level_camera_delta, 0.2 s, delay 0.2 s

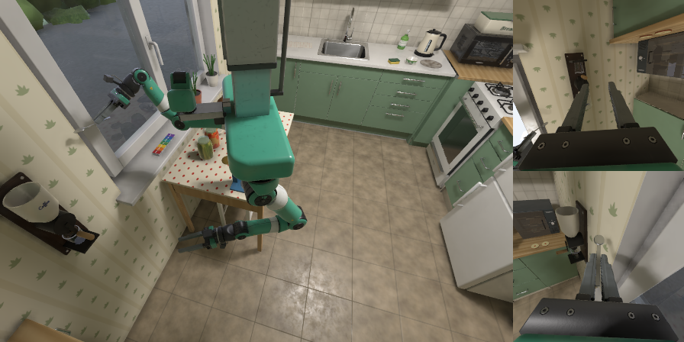R -633 543 758, -65 42 -64, -70 0 71, 8. L -304 888 394, -97 10 -22, 22 0 -98, 38. Base. Camera 1174, 0 75 67, 100 0 0

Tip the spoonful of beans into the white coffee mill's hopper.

R500500500500500500492 L500500500 B441396446
